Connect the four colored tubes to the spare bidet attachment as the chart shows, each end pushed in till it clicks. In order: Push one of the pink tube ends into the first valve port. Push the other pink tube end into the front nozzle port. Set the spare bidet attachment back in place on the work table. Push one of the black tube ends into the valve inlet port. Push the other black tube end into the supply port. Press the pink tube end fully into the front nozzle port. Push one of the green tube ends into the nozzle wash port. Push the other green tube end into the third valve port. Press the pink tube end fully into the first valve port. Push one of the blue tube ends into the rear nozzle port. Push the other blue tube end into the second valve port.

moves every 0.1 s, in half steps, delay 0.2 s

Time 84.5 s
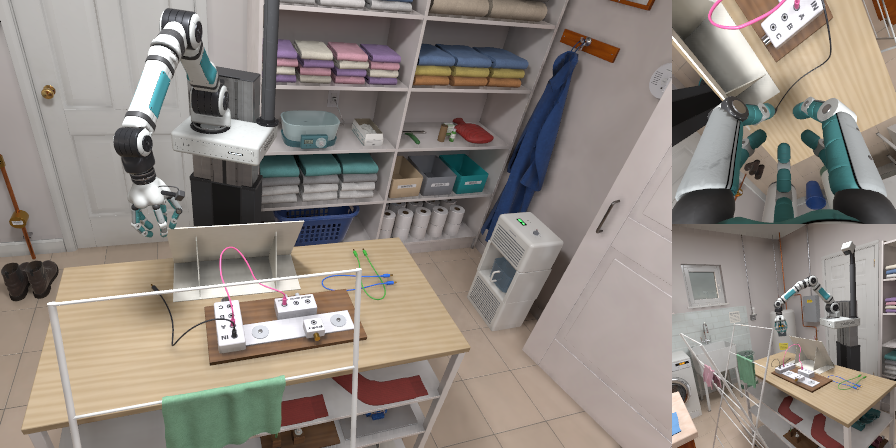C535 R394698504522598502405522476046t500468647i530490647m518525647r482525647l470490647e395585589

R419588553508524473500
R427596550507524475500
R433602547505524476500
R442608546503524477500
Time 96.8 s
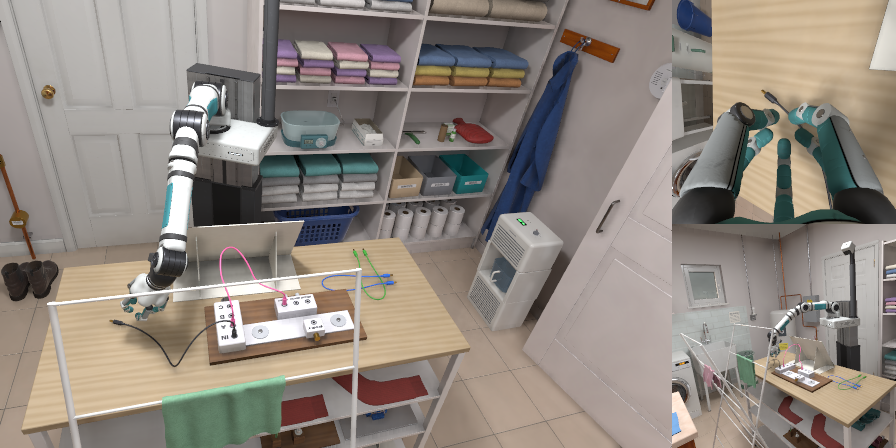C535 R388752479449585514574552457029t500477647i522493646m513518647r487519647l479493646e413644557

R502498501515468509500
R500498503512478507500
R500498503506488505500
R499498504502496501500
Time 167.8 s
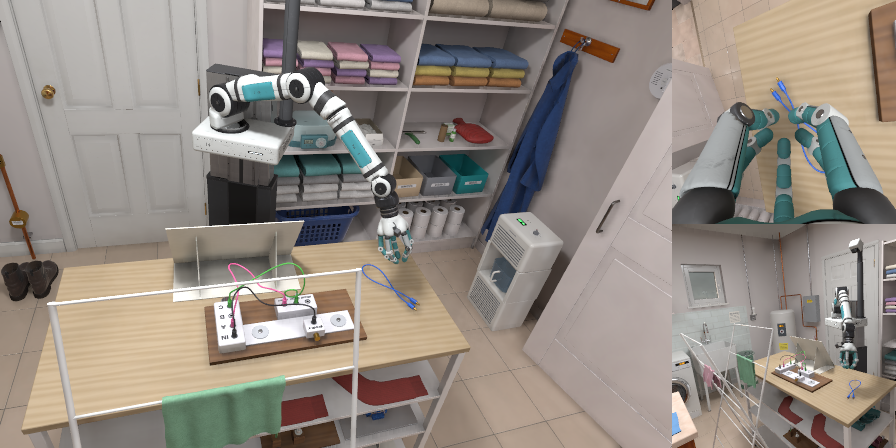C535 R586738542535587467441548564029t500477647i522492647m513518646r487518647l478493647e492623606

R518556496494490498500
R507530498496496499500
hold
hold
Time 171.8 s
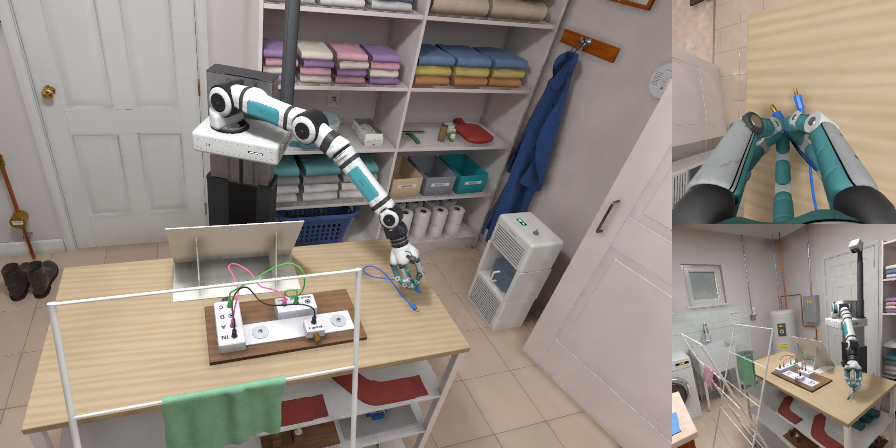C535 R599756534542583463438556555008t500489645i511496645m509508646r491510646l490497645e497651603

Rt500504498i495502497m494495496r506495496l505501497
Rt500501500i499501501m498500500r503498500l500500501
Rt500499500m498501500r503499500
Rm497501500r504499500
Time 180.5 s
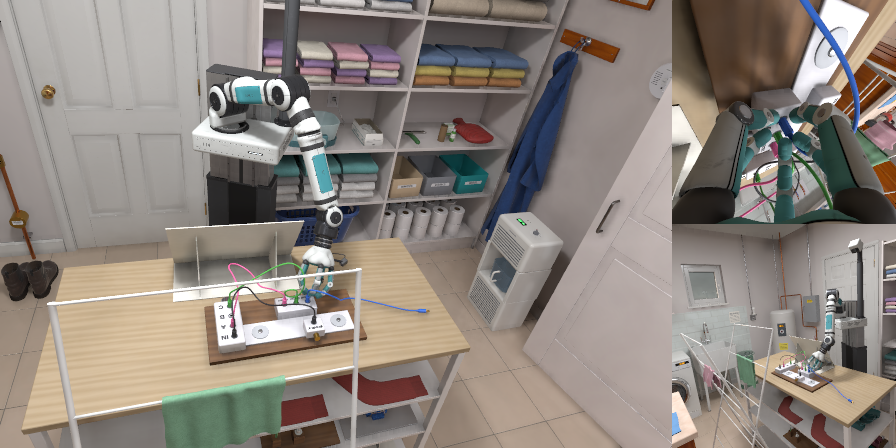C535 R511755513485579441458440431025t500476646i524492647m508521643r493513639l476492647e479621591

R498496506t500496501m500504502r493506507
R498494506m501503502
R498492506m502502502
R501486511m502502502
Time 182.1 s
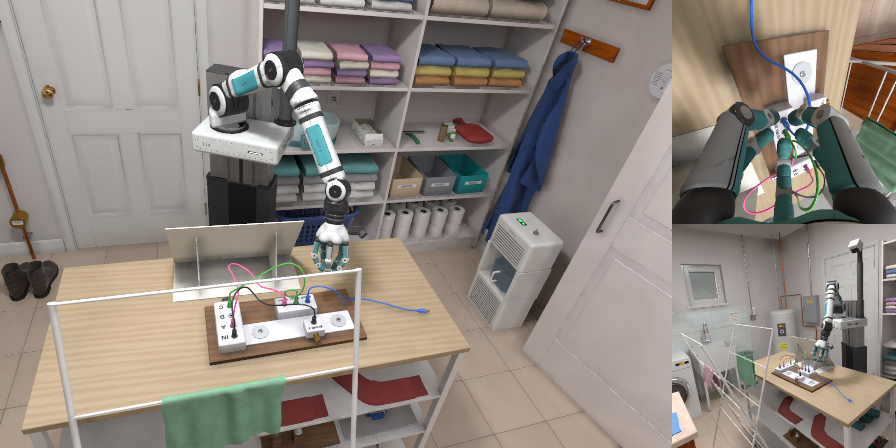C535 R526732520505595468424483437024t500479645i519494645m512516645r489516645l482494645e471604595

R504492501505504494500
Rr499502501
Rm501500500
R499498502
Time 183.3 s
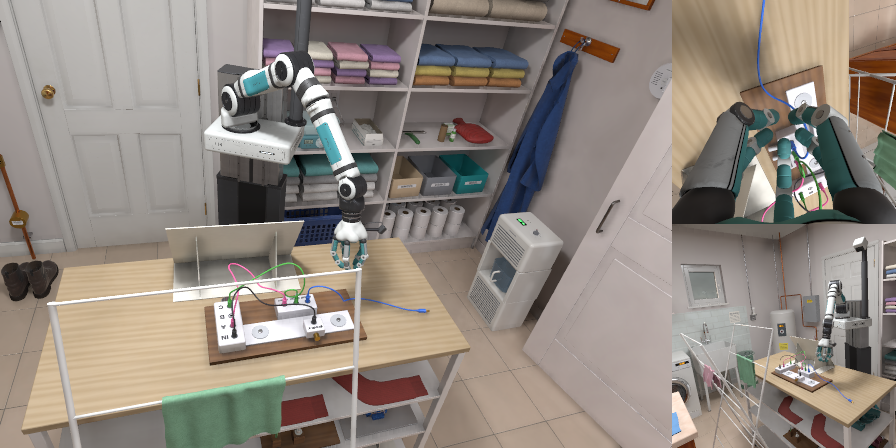C535 R546730524509596473421490440029t500477646i521493647m513518647r487518647l478493647e485605599

B480543500
B480541501
B481538501
B483535500
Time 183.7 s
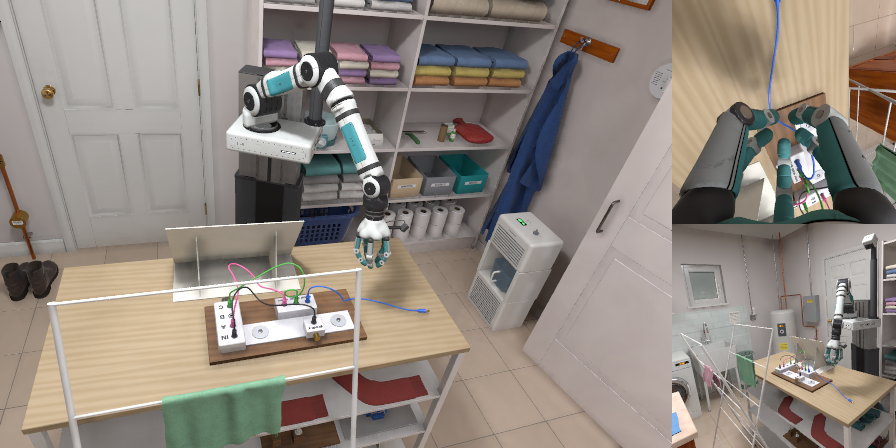C535 R563730529509596473421490440029t500477646i521493647m513518647r487518647l478493647e504604605

B486530500
B489523500
B493515500
B497507500
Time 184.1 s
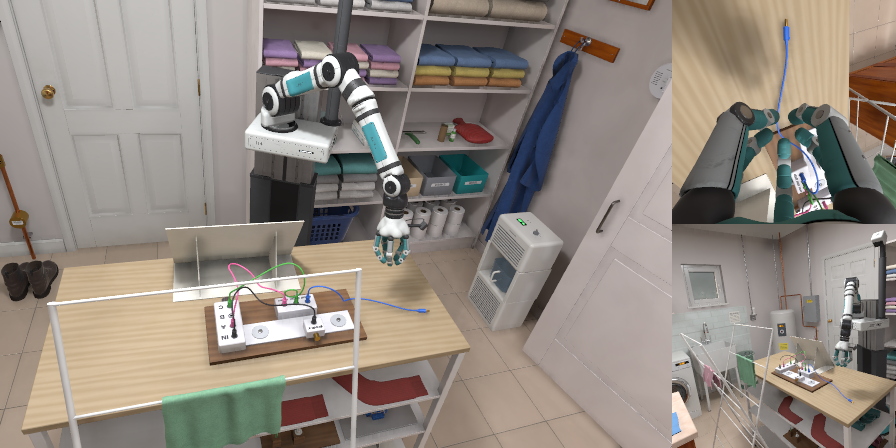C535 R577730534509596473421490440029t500477646i521493647m513518647r487518647l478493647e517604609

hold
hold
hold
hold
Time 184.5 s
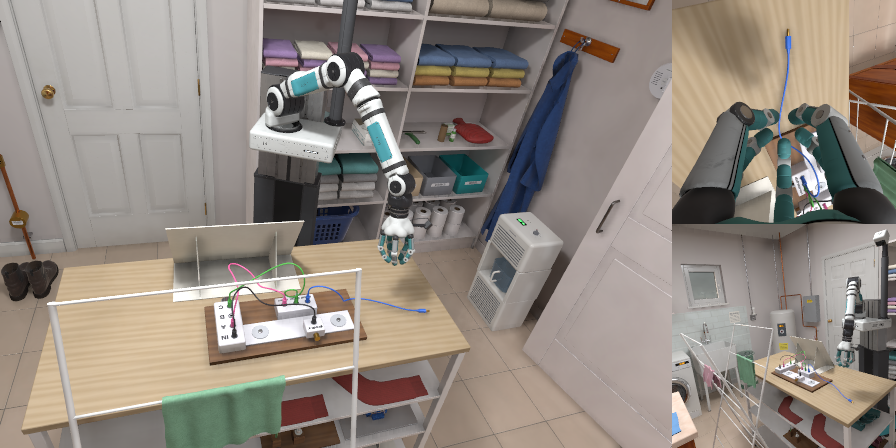C535 R578730534509596473421491440029t500477646i521493647m513518647r487518647l478493647e519604610

hold
hold
hold
R497498500504504495500
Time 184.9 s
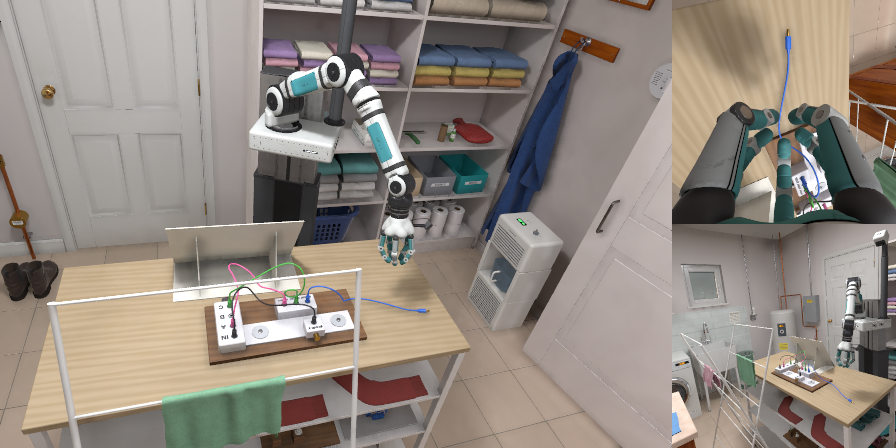C535 R578730534509596473421491440029t500477646i521493647m513518647r487518647l478493647e520604610

R500500497509508489500
R502504491513512483500
R505510484518518476500
R508516476524522473500
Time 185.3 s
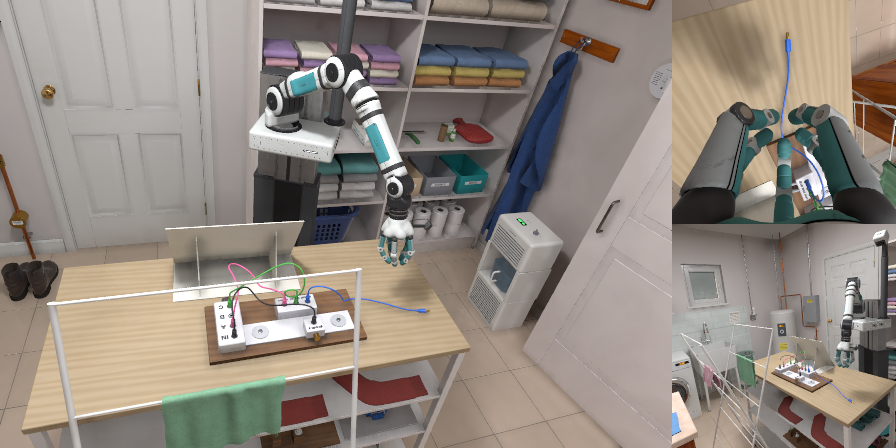C535 R579731533516596479416502445029t500477646i521493647m513518647r487518647l478493647e518605608

R513524470526522470500
R517530465526522467500
R515536464527524465500
R514542465527524465500
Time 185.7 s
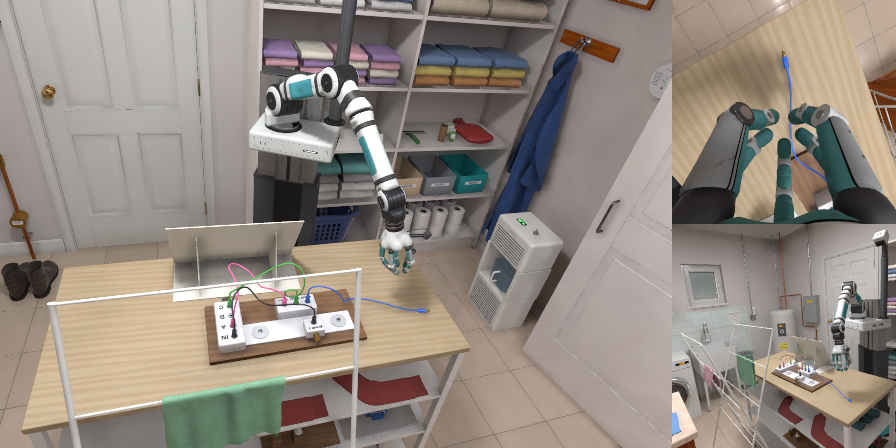C535 R582736527532594492412527460029t500477646i521493647m513518647r487518647l478493647e516614599

R514546468526524467500
R513546477523522470500
R512544484519520472500
R509536492514516478500
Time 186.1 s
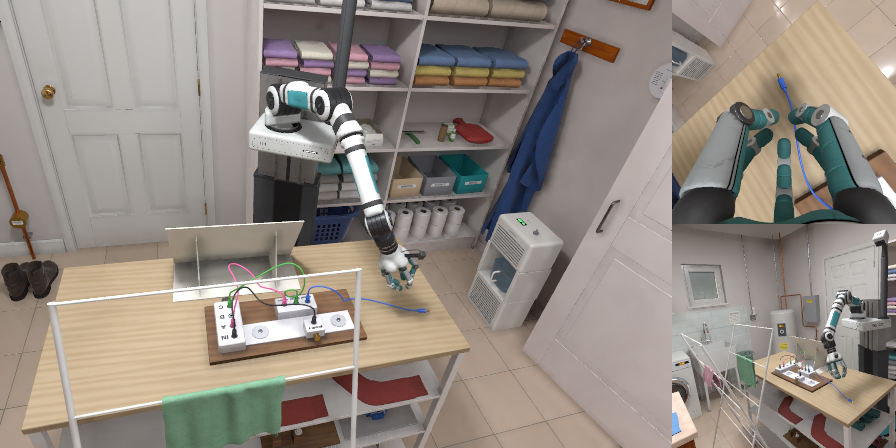C535 R586746520553585502416552483029t500477646i521493647m513518647r487518647l478493647e513630590

R506528499512510484500
R502514501
R499504502502502497500
hold
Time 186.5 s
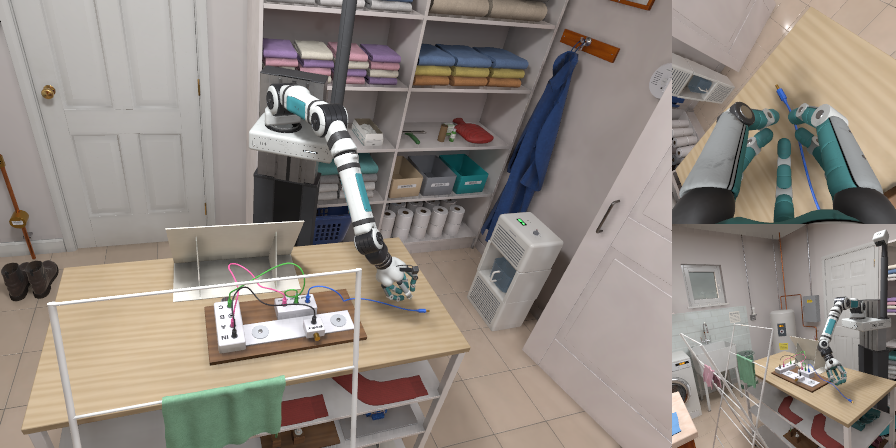C535 R588752519562578504422563495029t500477646i521493647m513518647r487518647l478493647e511639587

hold
hold
hold
R509508505
R522518507
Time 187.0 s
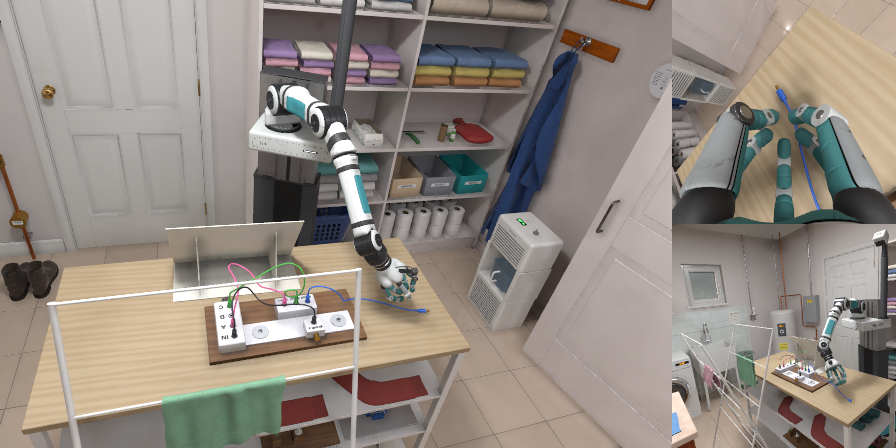C535 R589752519563578504422563496029t500477646i521493647m513518647r487518647l478493647e511639587

R535530507
R541534506
R542540507498502499500
R539540505
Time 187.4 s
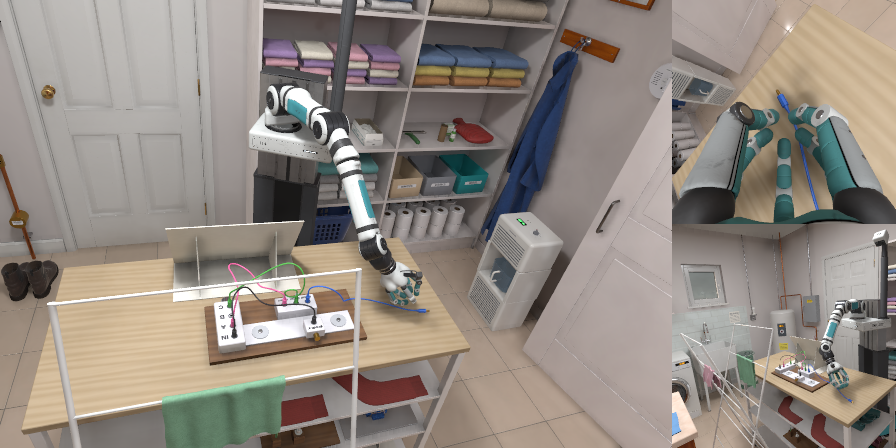C535 R597759519563578504422563495029t500477646i521493647m513518647r487518647l478493647e515648588

R534534506
R525528504
R518520503
R514516505
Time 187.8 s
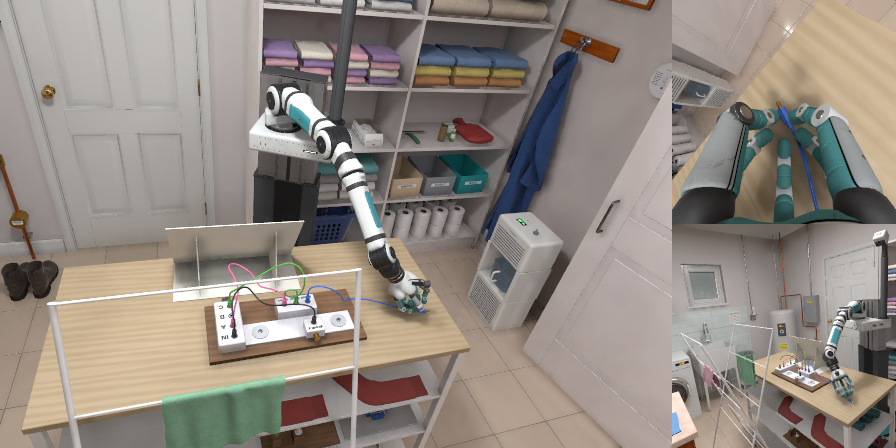C535 R603766520563578503422563496029t500477646i521493647m513518647r487518647l478493647e518660590

R509510505
R505506504t500501500i498501500m498498500r501498500l502500500
R499504502t500505500i495502500m497496500r503496500l505501500
Rt500508500m497496500r505494500
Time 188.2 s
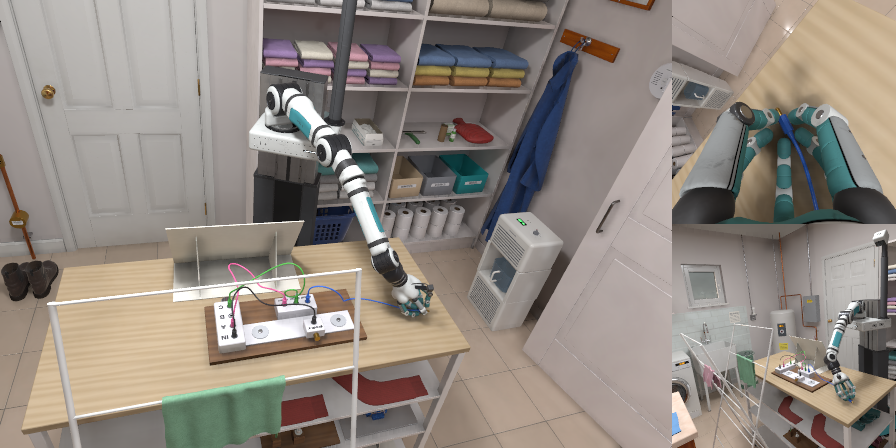C535 R606769520563578503422563496026t500478646i521493647m512516646r488516646l479493647e518666591

R495502504t500505500i495502499m497497500r503497500l505502499
R495502504t500505500i495502500m497497500r503497500l505502500
Rt500504500i495501500m499502500r500502500l505502500
R496498502t500501500i499500500m498500500r502500500l501500500
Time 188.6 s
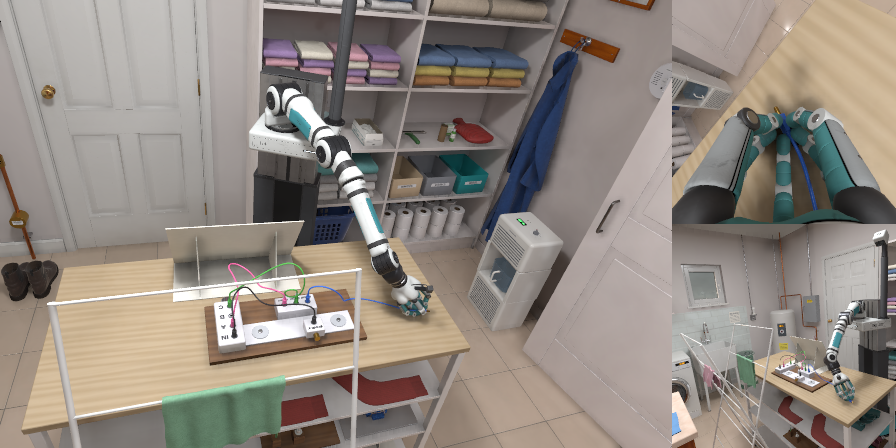C535 R605770520563578503422563496014t500484647i515495647m510511646r490511646l484495647e518667591

Rt500504497i494502496m494496497r505495497l506502496
Rt500505497i493502495m493494496r507493496l507502495
R498496503
R498492503i495502498m494495497l505502498
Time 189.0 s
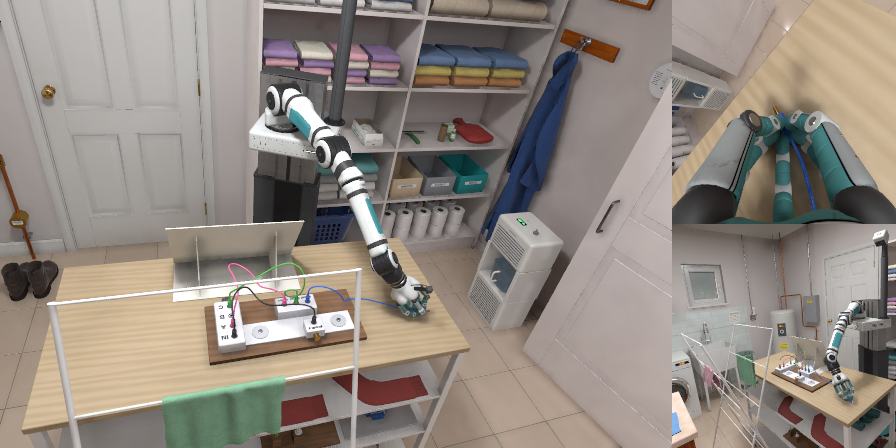C535 R605770520563578503422563496009t500489645i511496645m509509646r491509646l489496645e518667591

R498484503
R498478503
R499470504
R499464504
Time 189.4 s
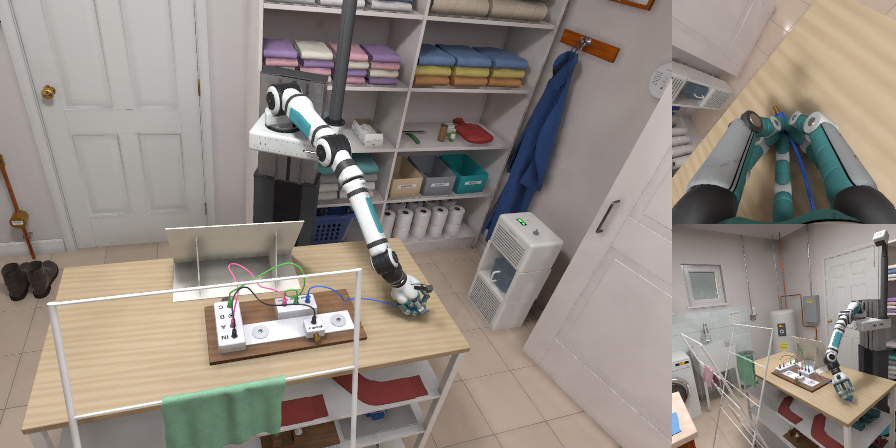C535 R605768520563578503423563496008t500489645i511496645m509509646r491509646l489496645e518664590

R500456503
R499454504
R502456504
R502462504
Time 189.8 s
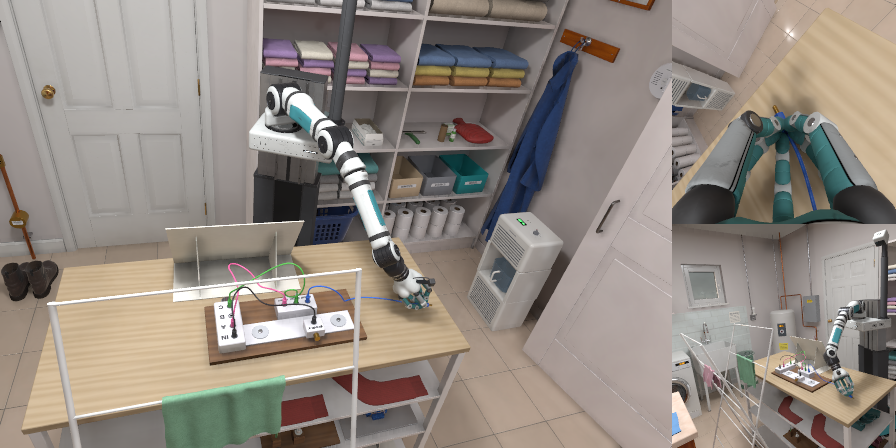C535 R605760520563578503423563496008t500489645i511496645m509509646r491509646l489496645e519655590

R499476504
hold
hold
hold
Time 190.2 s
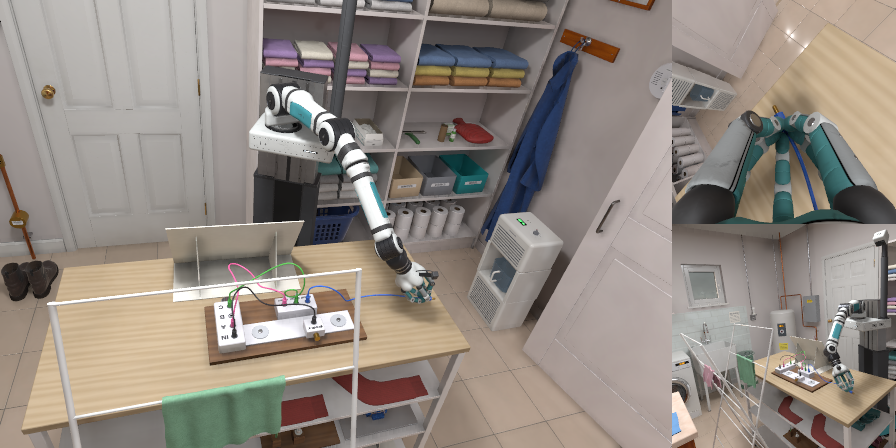C535 R606755520563578503423563496008t500489645i510496645m509509646r491509646l489496645e519651590

R489476501497496500500
R479454501493490502500
R469432501486480505500
R463424502480470507500
R462418501472460506500
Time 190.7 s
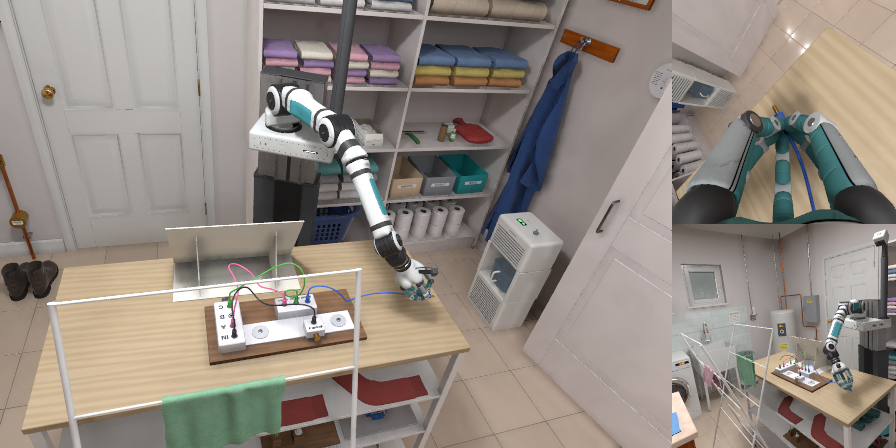C535 R603749520562578503422562490008t500489645i510496645m509509646r491509646l489496645e517642590

R460418502470456507500
R460420502470454507500
R462422501470452507500
R462428501470452507500
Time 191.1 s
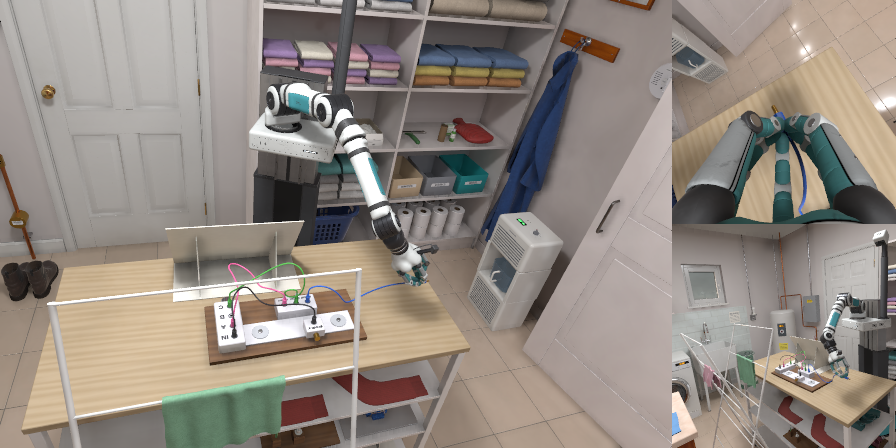C535 R594731520556582504429551451008t500489645i510498645m509508646r491509646l489496645e513625592

R459430501471454508500
R456432501472454506500
R455432503472452506500
R454434505471452508500
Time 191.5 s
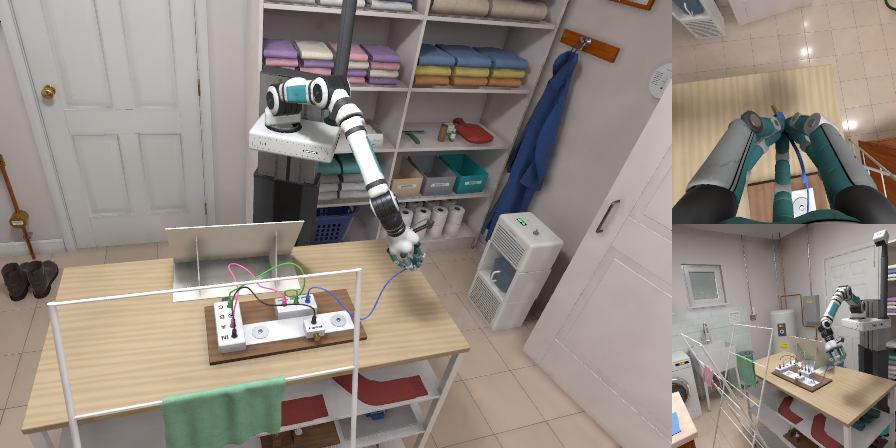C535 R585716519551586504450534420008t500489645i510498645m509508646r491509646l489496645e509613595

R451434505473452509500
R449436504473452509500
R448434503473452509500
R446430504474452510500
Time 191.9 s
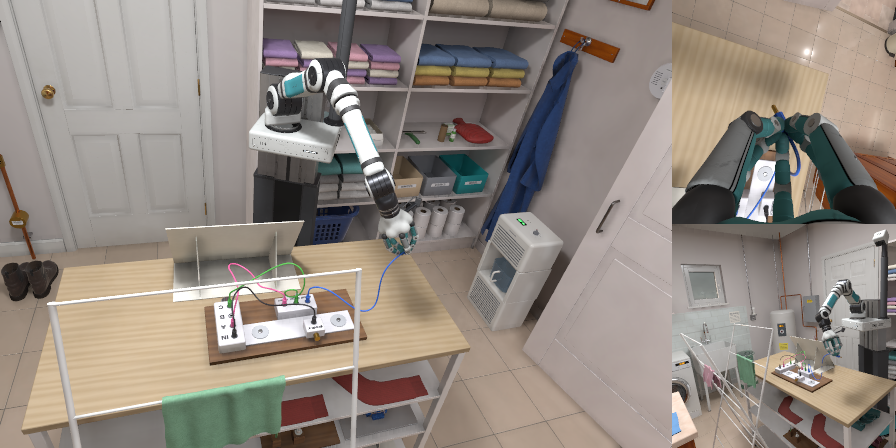C535 R575703520545589502480512403008t500489645i510498645m509508646r491509646l489496645e504603600

R445428506474454510500
R445430506476458512500
R448432505479462511500
R455440503483468509500
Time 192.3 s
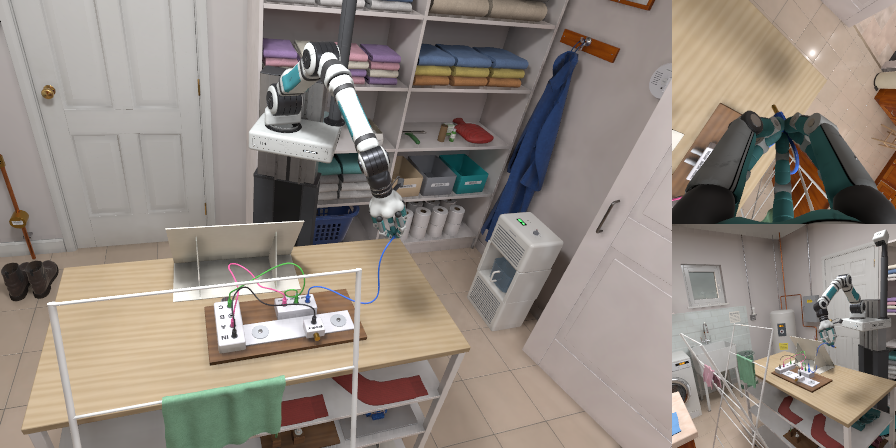C535 R565690520539592499510495401008t500489645i510498645m509508646r491509646l489496645e498593607

R464454505488476506500
R478472503493488502500
hold
R498498503499500502500
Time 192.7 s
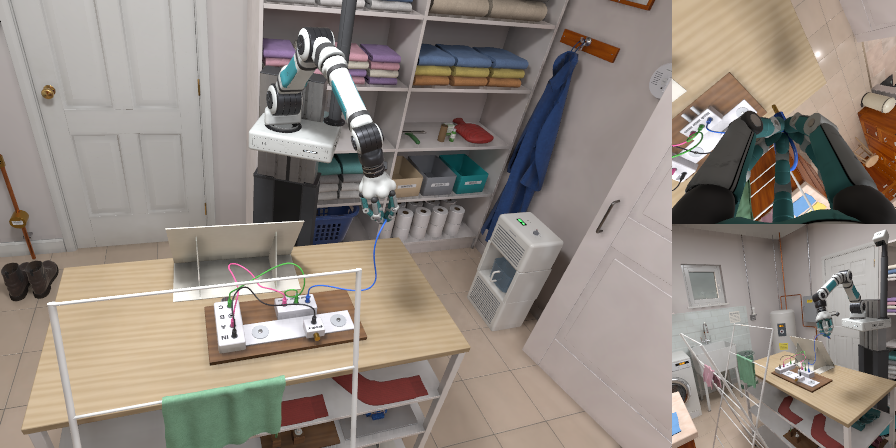C535 R556679520534594496531485406008t500489645i510498645m509508646r491509646l489496645e494587611

hold
hold
B500499500
B503494500
